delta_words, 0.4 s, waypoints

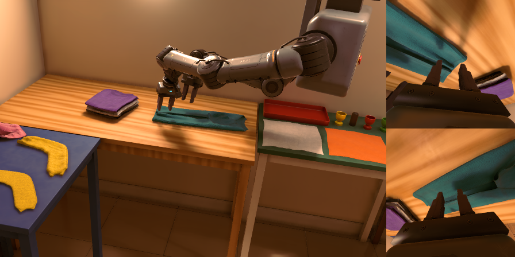R 31 748 1686, -17 98 -11, 91 11 -40, 33. L -75 753 1588, -15 97 18, -94 -9 -33, 42. Base. Camera 1628, 4 47 88, 100 -7 0

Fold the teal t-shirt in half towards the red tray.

R left 76 down 6 away 11 tipaway 1 ccw 14 open 6 L down 2 near 4 tipnear 4 cw 22 tipleft 1
